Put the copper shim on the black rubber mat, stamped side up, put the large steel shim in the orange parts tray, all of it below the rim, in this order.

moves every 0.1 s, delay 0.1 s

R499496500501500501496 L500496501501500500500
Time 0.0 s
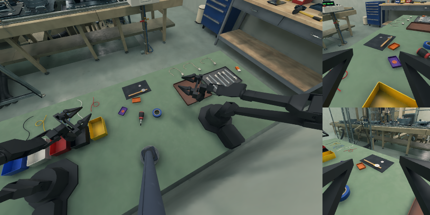C558 R526610362407508537537503593066 L401623322550519585585507448066

R492496499504496498500
R481495496509489494495
R465495493516480488500
R452496490523471483496
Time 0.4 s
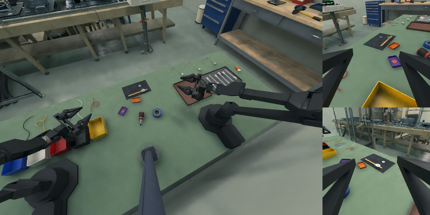C558 R523610361406510532532497595059 L401623322550519584585507448066

R443499487527463481500 L500495501502500499500
R440502485529459481497
R439506484531456483500
R440508483532454485496
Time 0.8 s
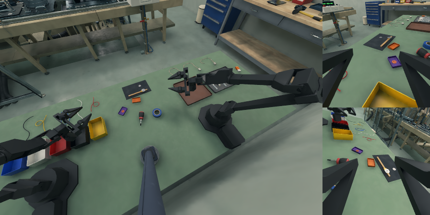C558 R507610358403525501492467594052 L401623322550519584585507448066

R440511483534453487500
R440513483535452489497
R441515484537452491500
R441516484538452493496
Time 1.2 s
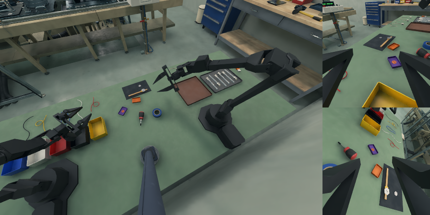C558 R488614353417545468445442561045 L401623322550519584585507448066

R442516484539452494500
R442516485540453495497
R442516486541454496500
R442517488542456497496
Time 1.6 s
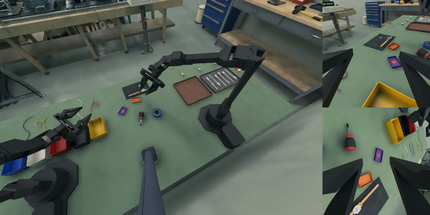C558 R471620348442567455425434500038 L401623322550519584585507448066

R443519489542458497500
R443521490543460497497
R444524491543463496500
R445527492542466496497
